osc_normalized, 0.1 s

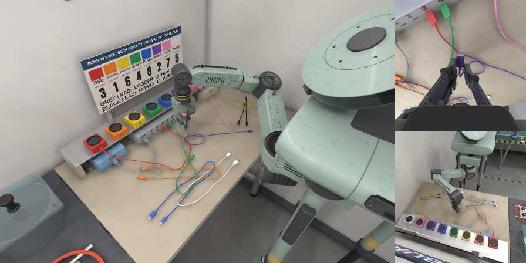R 662 -3 939, 0 0 -100, -34 -94 0, 15. Base. Camera 123 525 1582, 49 -56 -67, -76 -66 -1

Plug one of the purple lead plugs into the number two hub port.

[0.049, 0.070, -0.028, 0.003, -0.005, 0.106, 0.87, 0.000, 0.000, 0.000]
